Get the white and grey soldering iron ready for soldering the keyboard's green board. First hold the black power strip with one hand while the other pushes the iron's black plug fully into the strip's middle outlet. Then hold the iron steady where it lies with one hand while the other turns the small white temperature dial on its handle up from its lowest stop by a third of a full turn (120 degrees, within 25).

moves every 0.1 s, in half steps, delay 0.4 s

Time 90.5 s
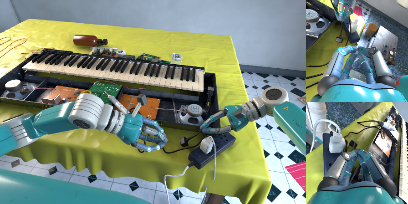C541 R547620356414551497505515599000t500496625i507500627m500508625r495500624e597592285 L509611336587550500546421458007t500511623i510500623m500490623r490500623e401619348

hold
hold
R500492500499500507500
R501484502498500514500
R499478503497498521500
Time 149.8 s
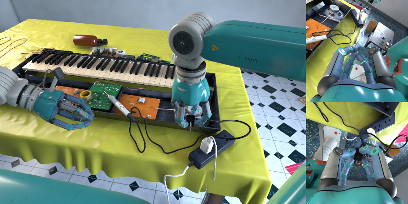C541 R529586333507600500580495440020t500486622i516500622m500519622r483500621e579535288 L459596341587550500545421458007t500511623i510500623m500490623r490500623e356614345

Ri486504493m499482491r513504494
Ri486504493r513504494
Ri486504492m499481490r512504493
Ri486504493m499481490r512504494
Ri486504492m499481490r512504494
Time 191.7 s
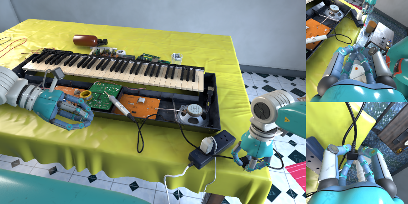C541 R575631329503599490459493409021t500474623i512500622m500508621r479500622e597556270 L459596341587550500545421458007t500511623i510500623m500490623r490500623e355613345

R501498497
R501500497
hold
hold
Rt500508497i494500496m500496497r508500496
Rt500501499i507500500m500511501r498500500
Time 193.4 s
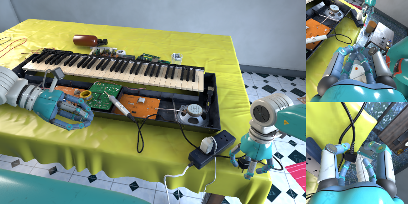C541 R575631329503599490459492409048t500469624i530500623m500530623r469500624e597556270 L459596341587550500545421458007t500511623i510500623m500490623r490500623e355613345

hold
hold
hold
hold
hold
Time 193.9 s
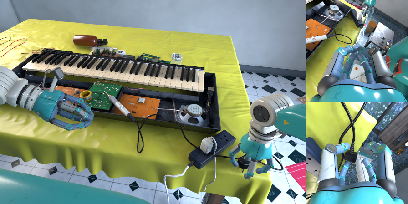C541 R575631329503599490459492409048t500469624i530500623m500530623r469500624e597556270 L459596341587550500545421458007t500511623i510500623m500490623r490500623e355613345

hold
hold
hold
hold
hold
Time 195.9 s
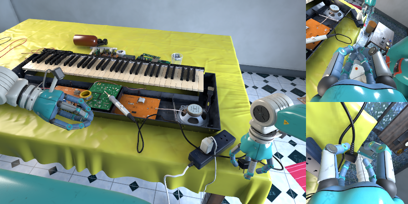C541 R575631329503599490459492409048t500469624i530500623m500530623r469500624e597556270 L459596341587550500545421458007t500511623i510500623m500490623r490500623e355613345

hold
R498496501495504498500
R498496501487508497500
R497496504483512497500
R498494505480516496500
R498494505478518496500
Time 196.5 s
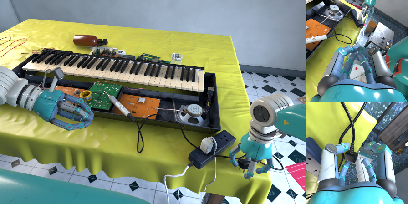C541 R575631329503599489458491410048t500469624i530500623m500530623r469500624e596556271 L459596341587550500545421458007t500511623i510500623m500490623r490500623e355613345

R498496505475518495500
R498496505473520496500r501500500e479496551
R499496507475520495500
R499496507477518494500
R500498504478516496500
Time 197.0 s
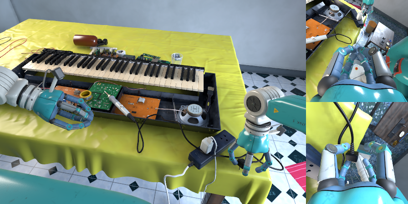C541 R574631330503595469445476420048t500469624i530500623m500530623r469500624e593556282 L459596341587550500545421458007t500511623i510500623m500490623r490500623e355613345

R500496504480514496500
R500496504487510497500r500500499
R501498502492508497500
R502498499495506498500
R500498500
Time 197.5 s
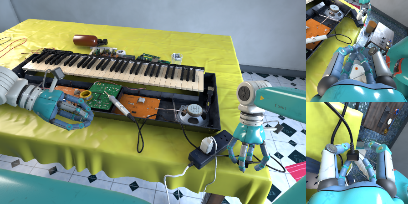C541 R574630331500586450433463436048t500469624i530500623m500530623r470500623e588557294 L459596341587550500545421458007t500511623i510500623m500490623r490500623e355613345

hold
R499498498500500500500
hold
hold
R502496499r500500501
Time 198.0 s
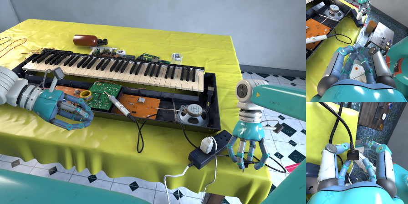C541 R574630332498583444429460442048t500469624i530500623m500530623r470500623e586558297 L459596341587550500545421458007t500511623i510500623m500490623r490500623e355613345

hold
R500498500499504498500
R500500500498512496500
R503502501497518495500
R503502501499520494500
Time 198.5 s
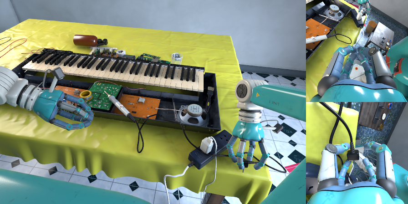C541 R574630332498583444429460442048t500469624i530500623m500530623r470500623e586558297 L459596341587550500545421458007t500511623i510500623m500490623r490500623e355613345

R503500501499518494500
R506500499499514494500t500501499
R506500499500508496500
R504498498
R502494495501502502500
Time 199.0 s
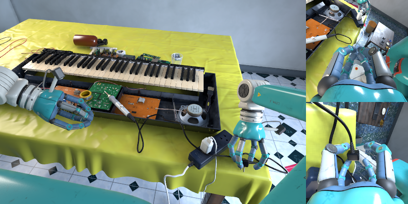C541 R574631332494582444420462453048t500469624i530500623m500530623r470500623e586558297 L459596341587550500545421458007t500511623i510500623m500490623r490500623e355613345

hold
R500496496502500504500
R500496496502498504500
Rr499500499
hold
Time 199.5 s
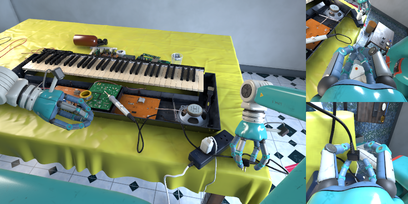C541 R575631332492582444417463457047t500470623i530500623m500530623r470500623e587558296 L459596341587550500545421458007t500511623i510500623m500490623r490500623e355613345

Rt500501500
hold
hold
R496496500493500499500r499500501
R491496505486500498500
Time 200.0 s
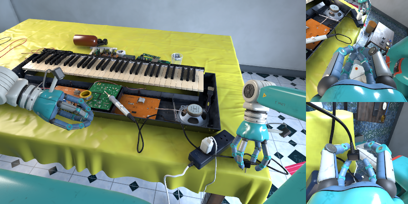C541 R575630332491583444418462456047t500470623i530500623m500530623r470500622e587558295 L459596341587550500545421458007t500511623i510500623m500490623r490500623e355613345

R489496505481500498500t500499500
R491494505480498501500
R493490504479500504500
R496490502478502505500
R498492501478504505500
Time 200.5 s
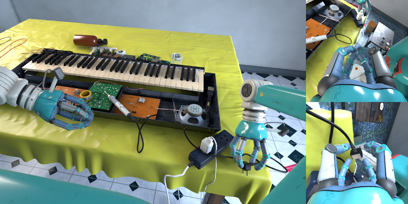C541 R574630332492577437418459460047t500470623i530500623m500530623r470500623e585560300 L459596341587550500545421458007t500511623i510500623m500490623r490500623e355613345

R498492501479504504500
R498492501486502503500
R500494500491500505500
R499496498495500503500r498500500
hold
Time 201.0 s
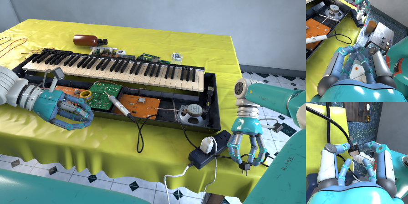C541 R573628333488564424419449470048t500469623i530500623m500530623r470500623e580565308 L459596341587550500545421458007t500511623i510500623m500490623r490500623e355613345

hold
R501498497505494502500
R502500499509488504500
R502500499510484506500
R502502499511480508500e501486493
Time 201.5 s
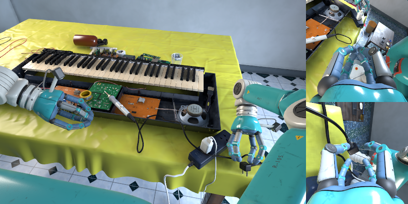C541 R573627333486558420420446474048t500469623i530500623m500530623r470500623e579567310 L459596341587550500545421458007t500511623i510500623m500490623r490500623e355613345

R502502499513478509500r500500501
R500500500513478509500
R500500500513478509500
R502500499513480507500
R501498497510484506500
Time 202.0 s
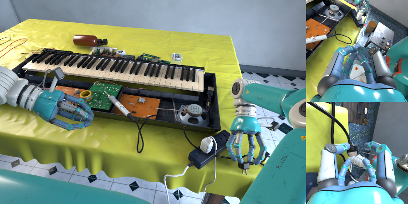C541 R573628333494565424428445458048t500469623i530500623m500530623r469500623e580564308 L459596341587550500545421458007t500511623i510500623m500490623r490500623e355613345

R499498498507488505500
R500502496r500500499
R499504494
R500506491
R500504491r499500500
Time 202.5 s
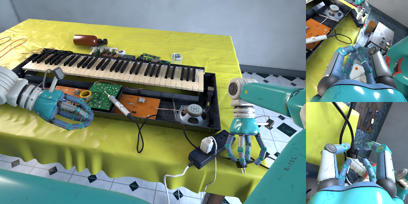C541 R574629333503573432442446439048t500469623i530500623m500530623r470500624e582561305 L459596341587550500545421458007t500511623i510500623m500490623r490500623e355613345

R501504493
hold
R501500497
hold
hold
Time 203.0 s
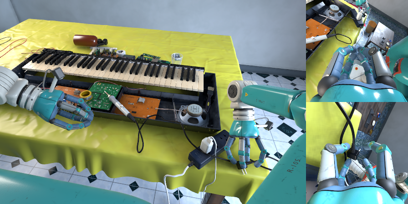C541 R574631332503573432442446439048t500469623i530500623m500530623r470500623e583562304 L459596341587550500545421458007t500511623i510500623m500490623r490500623e355613345

R499494498504500500500
R500492500509500500500
R500490500516500501500
R498490501519498502500
R498488501521498501500
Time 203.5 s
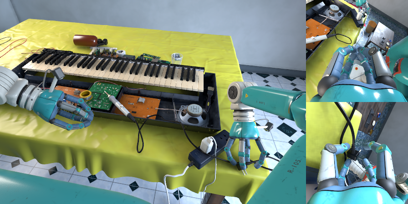C541 R574631332503574433442446438048t500469623i530500623m500530623r469500623e583562303 L459596341587550500545421458007t500511623i510500623m500490623r490500623e355613345

R498490501521500501500r501500500
R500492500518500500500
R500492500513500500500
R498494501509500500500
R499496498507500501500
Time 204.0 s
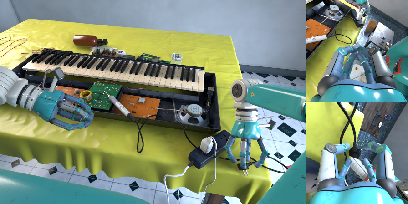C541 R574630333503583445443456430048t500469623i530500623m500530623r469500623e587558296 L459596341587550500545421458007t500511623i510500623m500490623r490500623e355613345

R501496497503500501500
Rr499500500
hold
hold
R499498498
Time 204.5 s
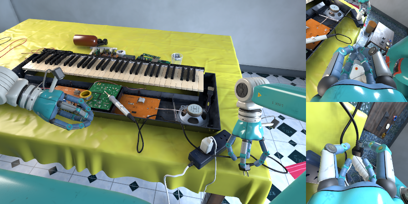C541 R574629333503589454443463426048t500469623i530500623m500530623r470500623e589557292 L459596341587550500545421458007t500511623i510500623m500490623r490500623e355613345

hold
hold
R501498493501498497500
R502498486503496496500
R501502484
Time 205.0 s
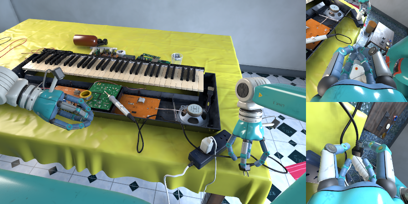C541 R574629333503588453443463427048t500469623i530500623m500530623r470500623e588557293 L459596341587550500545421458007t500511623i510500623m500490623r490500623e355613345

R502506486
R503508487
R501508488
R501506488
R502504490
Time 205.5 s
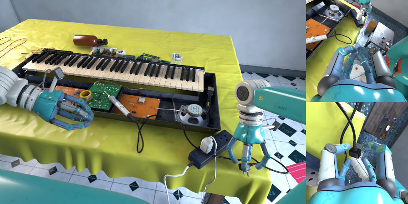C541 R574630330505589454444465425048t500469623i530500623m500530623r470500623e590557290 L459596341587550500545421458007t500511623i510500623m500490623r490500623e355613345

R501500493
R502494495
R500492496
R499492498
R499492498
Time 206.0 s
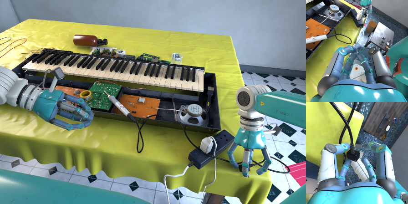C541 R575632328505589454444465425048t500469623i530500623m500530623r470500623e591557289 L459596341587550500545421458007t500511623i510500623m500490623r490500623e355613345

hold
R499494498
hold
hold
hold
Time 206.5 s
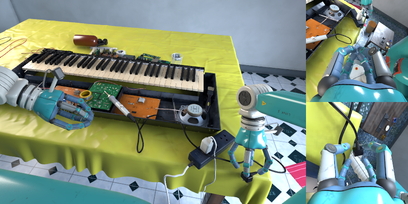C541 R575631328505589454444465425048t500469623i530500623m500530623r470500623e591557288 L459596341587550500545421458007t500511623i510500623m500490623r490500623e355613345

R495500494509490500500t500502499i496500499m500496499r503500499
R491502487517482498500t500507498i490500497m500490497r510500497
R493506486517484498500t500511497i484500495m500484495r516500495e509490473
R496512488511490499500t500511497i485500495m500485495r515500495
R500514491t500496502i507500502m500507502r494500502
Rr489500504
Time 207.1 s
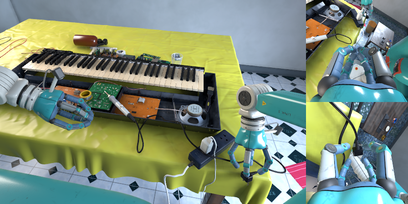C541 R574631327507591459448468421045t500470622i529500623m500529623r471500623e592556285 L459596341587550500545421458007t500511623i510500623m500490623r490500623e355613345

Rt500491503i512500504m500512504
hold
Rt500499500
hold
Rt500501500i499500500r500500501
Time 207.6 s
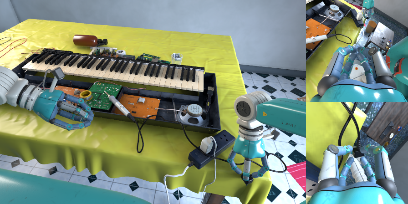C541 R573634325511593465452474416041t500472623i527500622m500527622r474500622e593556283 L459596341587550500545421458007t500511623i510500623m500490623r490500623e355613345

R498500496504500498500t500503499i496500499m500496499r504500499
R497504495508502498500t500507498i490500497m500491497r510500497
R499504494506504499500t500501500i501500500m500500501r501500500
Rt500498501i503500501m500503501r497500501
Ri505500502
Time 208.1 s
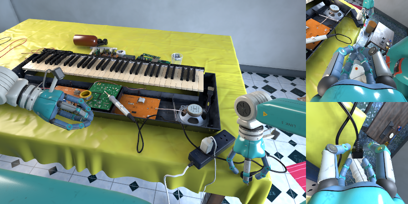C541 R573634325511593465452474416044t500471623i528500623m500528623r472500623e593556282 L459596341587550500545421458007t500511623i510500623m500490623r490500623e355613345

Rt500499501i501500501m500500501r499500501
Rt500505500i495500500m500495500r505500500
Rm500495500r505500500
Rt500506500i494500500m500494500r506500500
Rt500505500i495500500m500495500r505500500
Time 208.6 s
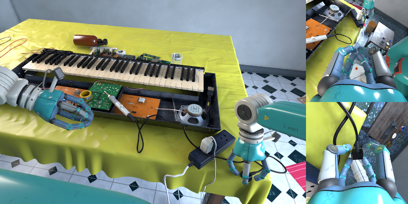C541 R573635325511594468451478416042t500473623i527500623m500527623r473500623e594556281 L459596341587550500545421458007t500511623i510500623m500490623r490500623e355613345

Rt500501499i498500499m500498499r502500499
Rt500506497i490500496m500490496r510500496
R499498498t500511495i484500493m500484493r516500493
Rt500514494i481500491m500481491r520500491
Rt500513495i481500492
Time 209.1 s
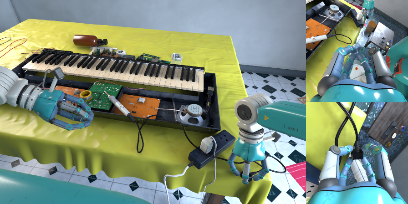C541 R573635325511594468451478416032t500478624i523500624m500523624r477500624e594556281 L459596341587550500545421458007t500511623i510500623m500490623r490500623e355613345

Rm500482492
Rt500511495
hold
hold
R501478497505502502500 L517504498
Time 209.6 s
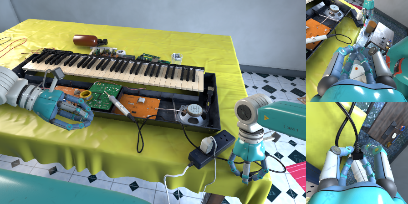C541 R573635325511594468451478416028t500480623i521500623m500521623r478500623e594556281 L459596341587550500545421458007t500511623i510500623m500490623r490500623e355613345

R500458496513506503500 L537510497
R502448499517514503500 L549512495
R503444505519520502500 L555514497
R505452513516528501500 L559518497
R505462518514532502500 L561518496
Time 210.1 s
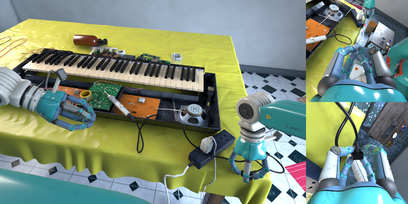C541 R573631324509596472449481416028t500480623i521500623m500521623r478500623e595555277 L463598341587550500545421458007t500511623i510500623m500490623r490500623e359614346

R506468521512532501500 L562518498
R505470522512534501500 L563518497
R499476525511534499500 L563520495
R494482528508534498500 L563518495
R488486530505536497500 L562518498
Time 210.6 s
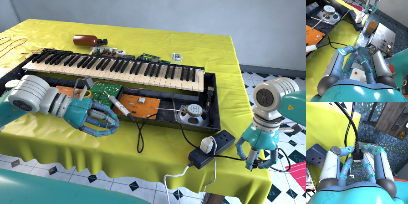C541 R574619328503599485429491430028t500480623i521500623m500521623r478500623e596553269 L479603341587550500545421458007t500511623i510500623m500490623r490500623e374616349

R487490531505536497500e490490525 L561518496
R487490531505534497500e488488526 L563518495500500500500
R486490530504534498500e488488526 L563518495
R487492531504536498500 L563520497
R484492530504536498500 L562518498
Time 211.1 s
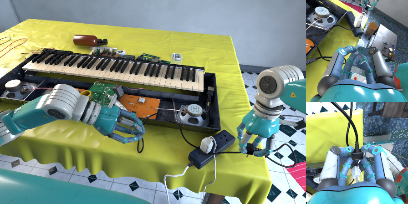C541 R572615338500600493408497460028t500480623i521500623m500521623r478500623e594552273 L499610340586550500546422458007t500511623i510500623m500490623r490500623e389619350

R480494528504534498500 L559518497
R472494525504534498500 L558518495
R459498521504534498500 L556516496
R452502515502534499500 L550514497
R454504512500530500500 L543512496
